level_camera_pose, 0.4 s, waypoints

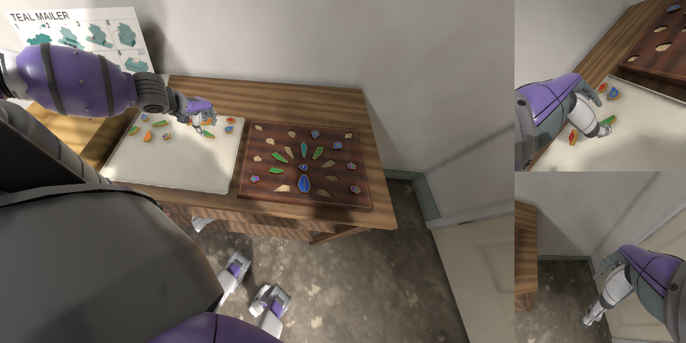R 477 174 -32, 0 100 1, 73 -1 68, 96, tips 15 -12 123, 21 106 124, 4 106 125, -13 107 122. L -172 455 419, 1 100 0, -54 0 -84, 25, tips 15 -19 124, 16 -74 126, 6 -43 74, -10 -40 66. Base. Head 37 62. Camera 516, 0 88 47, 100 0 0
R619543242500600501573499568096t500500500i500500500m500500500r500500500 L457614355501600500446500416025t500500500i500500500m500500500r500500500 B500500500 E500500

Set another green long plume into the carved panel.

R619544242500600500573499568096 L453619358500600500451500413025 E499500
